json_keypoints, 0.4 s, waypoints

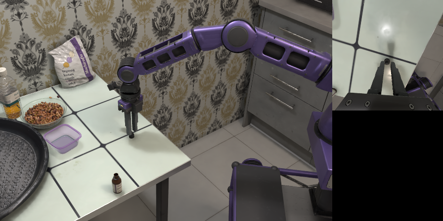R 684 -50 33, 0 1 -100, -54 -84 -1, 17. Camera 420 925 870, 12 -79 -60, -99 -15 1
{"arm": {"points": [683.2, -51.3, 152.8, 693.7, -34.7, 33.0, 673.5, -66.1, 32.7]}}

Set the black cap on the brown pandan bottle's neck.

{"arm": {"points": [683.2, -50.9, 142.6, 693.9, -34.4, 22.8, 673.7, -65.7, 22.5]}}
